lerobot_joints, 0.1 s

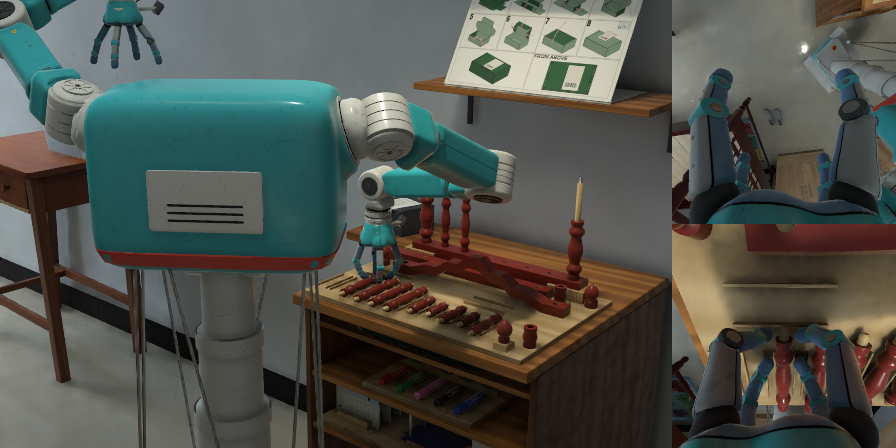R joints 45 51 -64 104 62 -80 -131, 403 -247 31, 0 0 -100, -98 -18 0, 38, tips 0 -26 123, 25 0 123, 0 25 123, -26 0 123. L joints 105 70 -65 87 -67 115 -44, 439 312 505, 0 0 -100, 0 -100 0, 126, tips 0 73 123, 73 0 123, 0 -73 123, -73 0 123. Torso joints 498. Base. Camera -1501 -368 746, 95 11 -30, 11 -99 -1
{"right_j1.pos": 44.9, "right_j2.pos": 50.5, "right_j3.pos": -64.0, "right_j4.pos": 103.8, "right_j5.pos": 62.3, "right_j6.pos": -80.5, "right_j7.pos": -130.7, "right_grip.pos": 30, "right_thumb_x.pos": 0.0, "right_thumb_y.pos": -25.9, "right_thumb_z.pos": 123.0, "right_index_x.pos": 25.5, "right_index_y.pos": 0.0, "right_index_z.pos": 123.3, "right_middle_x.pos": 0.0, "right_middle_y.pos": 25.4, "right_middle_z.pos": 123.2, "right_ring_x.pos": -25.9, "right_ring_y.pos": 0.0, "right_ring_z.pos": 122.7, "left_j1.pos": 104.5, "left_j2.pos": 70.3, "left_j3.pos": -64.8, "left_j4.pos": 87.2, "left_j5.pos": -67.0, "left_j6.pos": 114.7, "left_j7.pos": -43.6, "left_grip.pos": 100, "left_thumb_x.pos": 0.0, "left_thumb_y.pos": 72.7, "left_thumb_z.pos": 123.1, "left_index_x.pos": 72.8, "left_index_y.pos": 0.0, "left_index_z.pos": 123.1, "left_middle_x.pos": 0.0, "left_middle_y.pos": -72.8, "left_middle_z.pos": 123.1, "left_ring_x.pos": -72.8, "left_ring_y.pos": 0.0, "left_ring_z.pos": 123.1, "t1.pos": 497.9, "forward.pos": 0.0, "left.pos": 0.0, "turn_left.pos": 0.0}

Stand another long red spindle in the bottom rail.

{"right_j1.pos": 44.8, "right_j2.pos": 50.3, "right_j3.pos": -64.2, "right_j4.pos": 103.5, "right_j5.pos": 62.0, "right_j6.pos": -80.2, "right_j7.pos": -130.7, "right_grip.pos": 30, "right_thumb_x.pos": 0.0, "right_thumb_y.pos": -25.6, "right_thumb_z.pos": 122.7, "right_index_x.pos": 25.6, "right_index_y.pos": 0.0, "right_index_z.pos": 123.2, "right_middle_x.pos": 0.0, "right_middle_y.pos": 25.8, "right_middle_z.pos": 123.2, "right_ring_x.pos": -26.0, "right_ring_y.pos": 0.0, "right_ring_z.pos": 122.7, "left_j1.pos": 104.5, "left_j2.pos": 70.3, "left_j3.pos": -64.8, "left_j4.pos": 87.1, "left_j5.pos": -67.0, "left_j6.pos": 114.7, "left_j7.pos": -43.6, "left_grip.pos": 100, "left_thumb_x.pos": 0.0, "left_thumb_y.pos": 72.7, "left_thumb_z.pos": 123.1, "left_index_x.pos": 72.8, "left_index_y.pos": 0.0, "left_index_z.pos": 123.1, "left_middle_x.pos": 0.0, "left_middle_y.pos": -72.8, "left_middle_z.pos": 123.1, "left_ring_x.pos": -72.8, "left_ring_y.pos": 0.0, "left_ring_z.pos": 123.1, "t1.pos": 497.9, "forward.pos": 0.0, "left.pos": 0.0, "turn_left.pos": 0.0}
